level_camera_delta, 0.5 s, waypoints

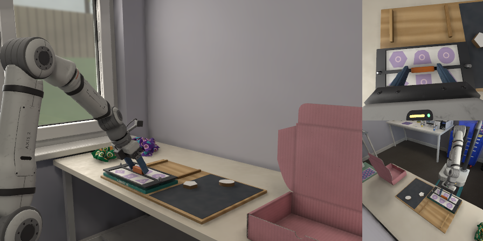R -164 362 1156, 36 88 32, 68 -1 -73, 74. Camera 417, 0 16 99, 100 1 0

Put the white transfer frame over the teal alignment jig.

R491430492500501500520
